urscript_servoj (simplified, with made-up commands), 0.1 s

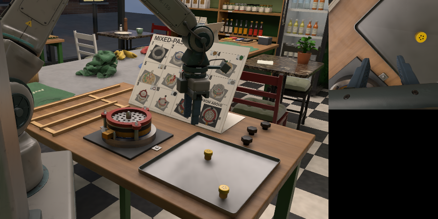R joints 40 36 -39 105 29 50 -4, 237 -464 98, 1 1 -100, -100 -1 -1, 46. Torso joints 540. Base. Camera -528 -142 437, 89 -28 -36, -29 -96 3
servoj([0.7053, 0.6235, -0.6757, 1.8261, 0.5056, 0.8797, -0.0659])
rq_move(148)
set_torso([0.540])
set_base([0.000, 0.000, 0.0000])

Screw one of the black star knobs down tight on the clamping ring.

servoj([0.8307, 0.7597, -0.6507, 1.6148, 0.5437, 0.9513, -0.0646])
set_base([0.000, 0.000, -0.0001])
